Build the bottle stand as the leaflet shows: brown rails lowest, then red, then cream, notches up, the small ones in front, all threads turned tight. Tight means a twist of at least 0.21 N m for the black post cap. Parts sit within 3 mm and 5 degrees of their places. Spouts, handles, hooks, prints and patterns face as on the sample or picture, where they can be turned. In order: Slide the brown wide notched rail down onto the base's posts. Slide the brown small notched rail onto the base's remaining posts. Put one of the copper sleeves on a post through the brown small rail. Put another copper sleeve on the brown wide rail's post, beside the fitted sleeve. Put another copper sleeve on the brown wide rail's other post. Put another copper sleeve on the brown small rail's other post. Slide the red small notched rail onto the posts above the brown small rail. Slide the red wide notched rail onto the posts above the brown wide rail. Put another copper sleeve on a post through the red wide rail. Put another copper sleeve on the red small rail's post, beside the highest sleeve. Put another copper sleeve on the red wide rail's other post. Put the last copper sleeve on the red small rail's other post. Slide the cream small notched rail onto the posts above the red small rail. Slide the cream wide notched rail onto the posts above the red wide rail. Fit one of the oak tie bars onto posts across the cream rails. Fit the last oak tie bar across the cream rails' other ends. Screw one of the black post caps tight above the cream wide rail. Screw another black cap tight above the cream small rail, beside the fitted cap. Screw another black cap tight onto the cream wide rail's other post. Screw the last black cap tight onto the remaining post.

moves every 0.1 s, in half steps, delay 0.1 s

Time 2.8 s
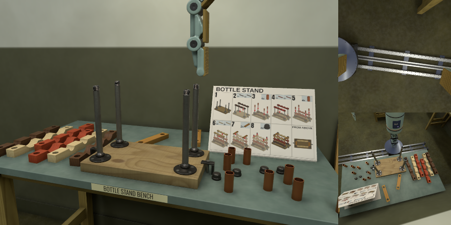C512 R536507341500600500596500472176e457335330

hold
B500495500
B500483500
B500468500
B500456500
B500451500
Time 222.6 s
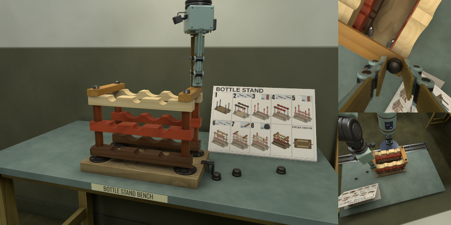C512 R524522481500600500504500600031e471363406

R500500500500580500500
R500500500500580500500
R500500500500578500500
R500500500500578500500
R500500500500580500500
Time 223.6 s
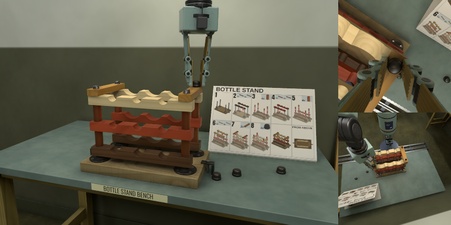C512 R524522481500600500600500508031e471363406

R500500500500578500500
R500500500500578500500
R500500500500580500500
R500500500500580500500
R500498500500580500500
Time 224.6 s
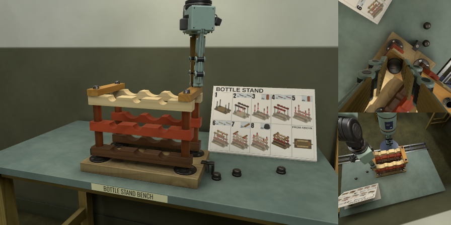C512 R524522481500600500513500401031e471363406

R500498500500580500500
R500498500500580500500
R500498500500580500500
R500498500500578500500
R500498500500578500500
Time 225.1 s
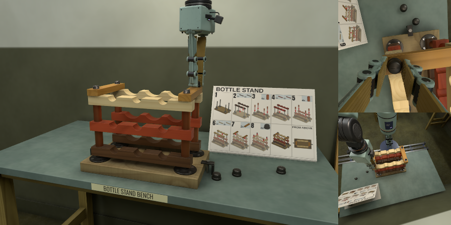C512 R524522481500600500440500420031e471363406

R500498500500580500500
R500498500500580500500
R500498500500580500500
R500498500500572500500
R500500500500560500500
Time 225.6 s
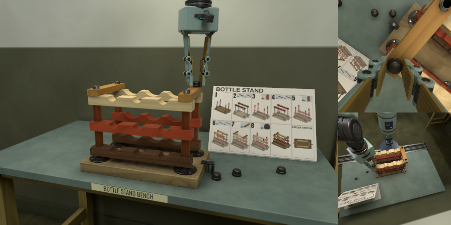C512 R524522481500600500402500482031e471363406

R500500500500546500500
R500500500500534500500
R500500500500522500500
hold
hold
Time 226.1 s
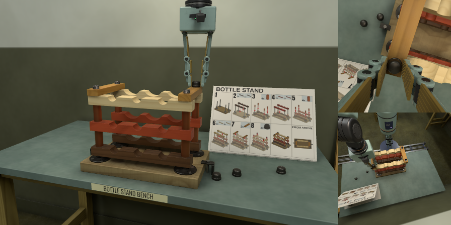C512 R524522481500600500401500514031e471363406

R500500500500530500500
R500500500500556500500
R500500500500542500500
hold
hold
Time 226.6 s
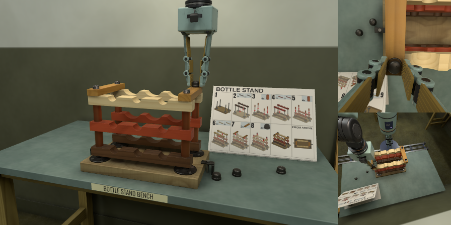C512 R524522481500600500409500540031e471363406

R500500500500500500500
R500500500500500500516
hold
hold
hold
R500498500
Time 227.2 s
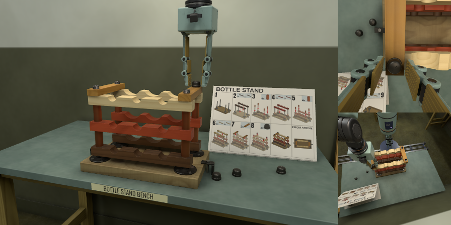C512 R524522481500600500409500540047e471363406

R500484500
R500468500
R500450497500494500500
R505442496500488500500
R511448494500478500500
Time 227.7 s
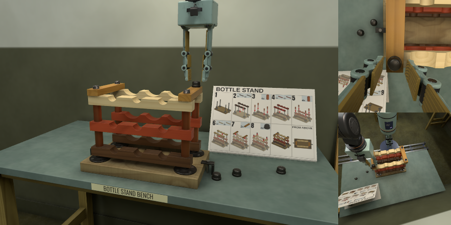C512 R524515481500600500408500539047e469360404

R514464489498468501500
R517480489498462501500
R515484487500462500500
R514488489500462500500
R515492490500462500500
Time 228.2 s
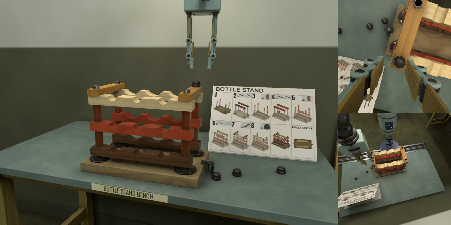C512 R528506478500600500401500510047e469356399

R517498489500462500500
R515500487500464500500
R515506487499464498500
R517514489499462498500
R517524489500462500500
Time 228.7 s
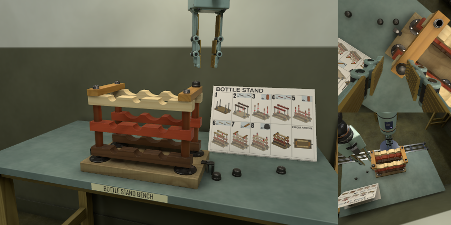C512 R532505475500600500403500474047e471356397

R517528486500462500500
R517532486500462500500
R517536486500462500500
R518544488500464500500
R518548488500464500500
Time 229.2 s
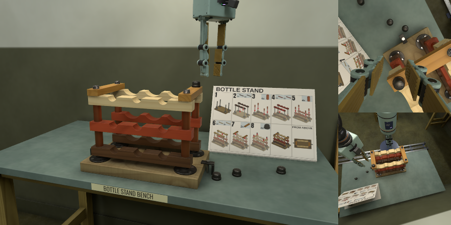C512 R536513471499600500419500441047e476359398

R517550486499462498500
R517554486500462497500
R517560486502462499500
R520562486502462499500
R518566485500464500500
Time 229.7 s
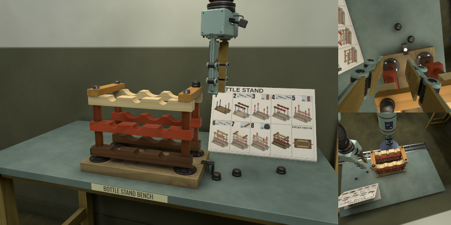C512 R541528468499600500446500416047e483366401

R518568485500464500500
R520572486502462499500
R520572486502462499500
R518572485500462497500
R518568485500462497500
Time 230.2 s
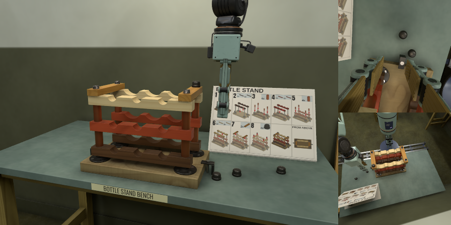C512 R547549463499600500482499402047e493379405

R517566486502464499500
R518566488502464499500
R517564486502462499500
R518560487502462499500
R518556488500462497500
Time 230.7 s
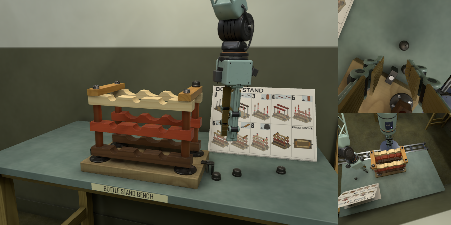C512 R551565460499600500515500401047e500389408

R515554487500462497500
R514546489502464499500
R515536487502464499500
R514524489502462499500
R511514491502464499500
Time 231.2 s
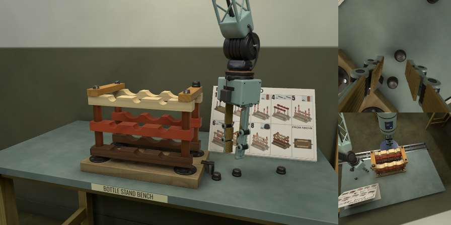C512 R556579457499600500549500413047e507398409

R509512492499468498500
R508516494499474498500
R506518495500484500500
R503516497500492500500
R501510502
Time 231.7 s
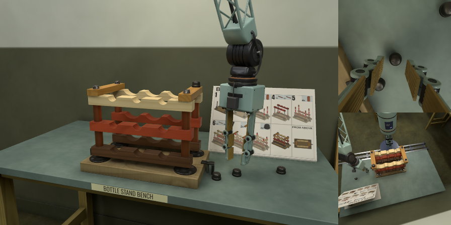C512 R558583454499600500571500429047e509402409

hold
R500500500502500499500
hold
hold
hold
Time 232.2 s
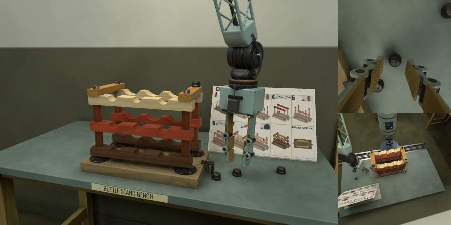C512 R558585455500600500572500431047e510403409

hold
R500512500
R500526500
R500540500
R500544500
R500534500
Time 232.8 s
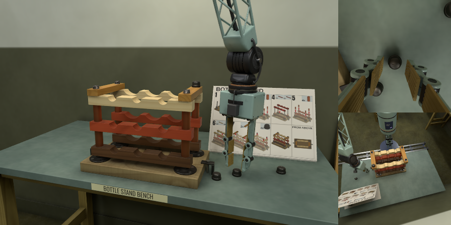C512 R558591455500600500572500431047e512409411

R500520500
R500508500
hold
hold
R500498500500500500474
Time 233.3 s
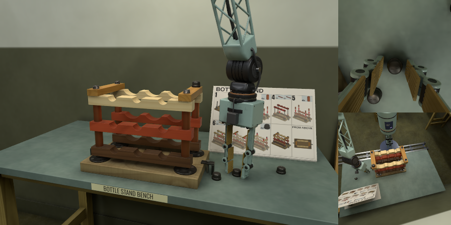C512 R558595455500600500572500431047e512411411

R500500500
hold
hold
hold
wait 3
R500484500
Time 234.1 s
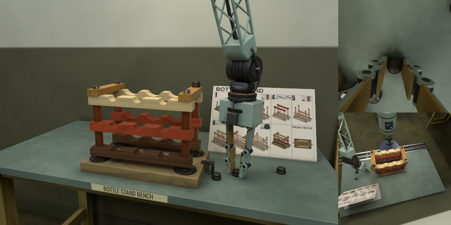C512 R558595455500600500572500431031e512411411

R500466500500498500500
R496436498500492500500
R490418498498486501500
R485412497498476501500
R481424495498466501500
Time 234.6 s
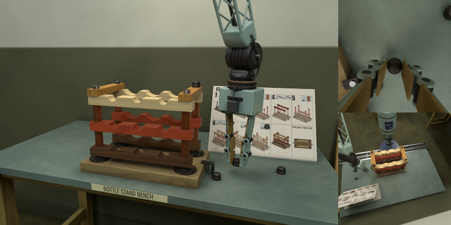C512 R558583454500600501576500435031e508400408

R478434495498462501500
R476438494497462503500
R478444495497462503500
R478448495498462501500
R476450496498462501500
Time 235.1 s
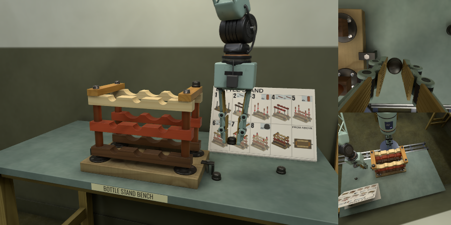C512 R551563453500600500595500468031e499382403

R477448498498464501500
R479452497498464501500
R478452495500462503500
R476454494500462503500
R476456494498464501500
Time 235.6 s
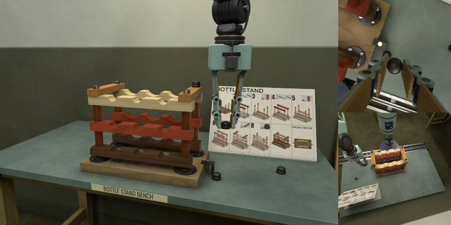C512 R545550452501600501600499500031e493373400

R479454497498464501500
R479456497498462501500
R478456495498462501500
R478458495498464501500
R479458497498464501500
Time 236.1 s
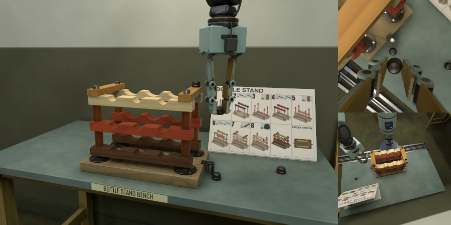C512 R539538450501600500594499535031e485364395

R481460495498462501500
R481460495498462501500
R481460495500464503500
R482464497500464503500
R483464496498464501500
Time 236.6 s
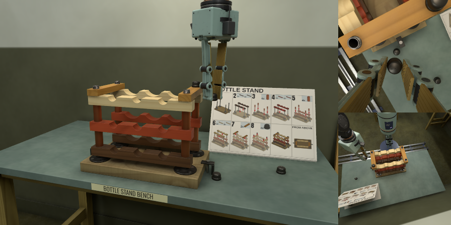C512 R534527449500600500575499566031e478356391

R485466497498462501500
R485468497500462500500
R487472497500464500500
R487476497498464501500
R492482499498462501500
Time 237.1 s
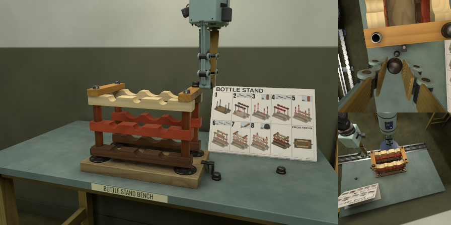C512 R529518448501600500547499588031e473350387

R493486498498462501500
R493490498500464500500
R490492498501464502500
R486494499501464502500
R483494498500464500500
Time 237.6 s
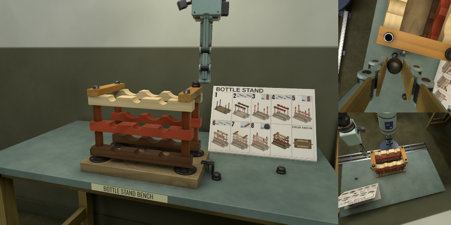C512 R527514448500600500513500599031e470347385

R478494495500462500500
R471496493498462501500
R465500492498464501500
R462502492498466501500
R464504491498468501500
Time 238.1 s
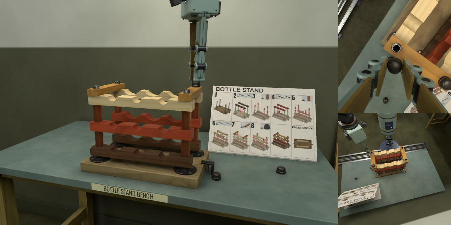C512 R520514447500600500477500597031e466345384

R471508493501474502500
R482512497501484502500
R490512498500492503500
R497508500498496501500
hold
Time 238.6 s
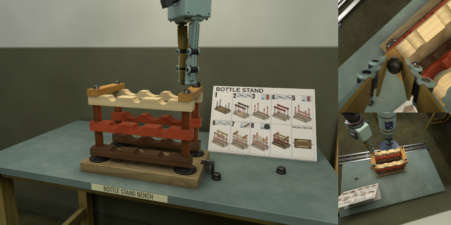C512 R513516445500600500458500591031e464344384

hold
hold
hold
R500510500
R500522500
R501522502
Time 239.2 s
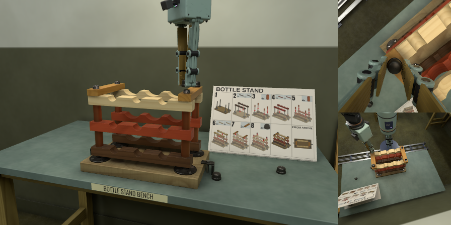C512 R513518445500600499457500590031e464344385

R500514500502506499500
R499506498502534499500
R499502498502564499500
R500502500498578501500
R500502500500580503500
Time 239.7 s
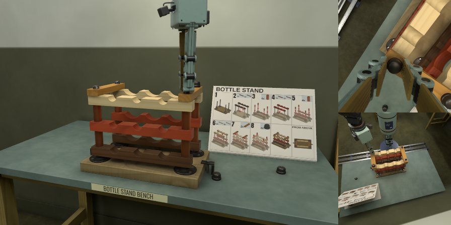C512 R513520445501600500489500599031e465345386

R500502500501580502500
R500502500500580500500
R500502500499580498500
R500502500500582500500
R500502500500582500500
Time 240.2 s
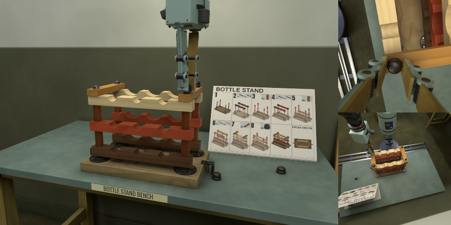C512 R513520445500600500561500579031e465346386

R500500500501580502500
R500500500500580500500
R500500500500582500500
R500500500500580500500
R500500500500580500500
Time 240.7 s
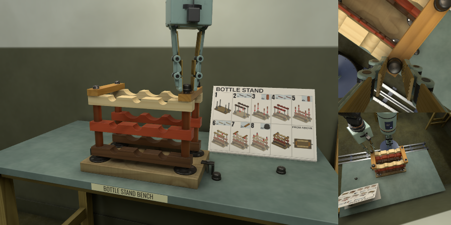C512 R513521445500600500600500506031e465346386

R500500500500580500500
R500500500500580500500
R500500500500580500500
R500500500500580500500
R500500500500580500500
